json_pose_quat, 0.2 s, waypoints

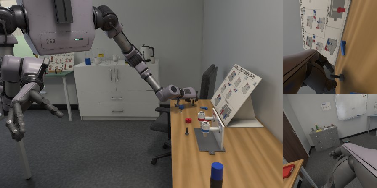R 456 -211 290, 68 29 -67, 38 -93 -2, 96, tips 15 -12 123, 26 105 124, 5 106 125, -16 106 122, -40 102 103. L 147 768 39, -36 67 -64, -66 -67 -34, 9, tips 15 -29 124, 22 -64 125, 5 -43 74, -11 -40 66, -27 -37 60. Base. Camera 1054 -288 525, -78 55 -30, 58 81 -5
{"right": {"position": [0.456, -0.211, 0.290], "rotation": [0.088, -0.897, -0.170, -0.398], "gripper": 0.096, "thumb": [0.015, -0.012, 0.123], "index": [0.026, 0.105, 0.124], "middle": [0.005, 0.106, 0.125], "ring": [-0.016, 0.106, 0.122], "little": [-0.040, 0.102, 0.103]}, "left": {"position": [0.147, 0.768, 0.039], "rotation": [0.293, -0.863, 0.277, 0.305], "gripper": 0.009, "thumb": [0.015, -0.029, 0.124], "index": [0.022, -0.064, 0.125], "middle": [0.005, -0.043, 0.074], "ring": [-0.011, -0.040, 0.066], "little": [-0.027, -0.037, 0.060]}, "base": [0.000, 0.000, 0.000]}

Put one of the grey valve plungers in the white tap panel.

{"right": {"position": [0.455, -0.211, 0.289]}, "left": {"position": [0.146, 0.770, 0.037], "rotation": [0.294, -0.863, 0.273, 0.306], "gripper": 0.000, "thumb": [0.015, -0.037, 0.124], "index": [0.022, -0.058, 0.125], "ring": [-0.011, -0.040, 0.067]}}
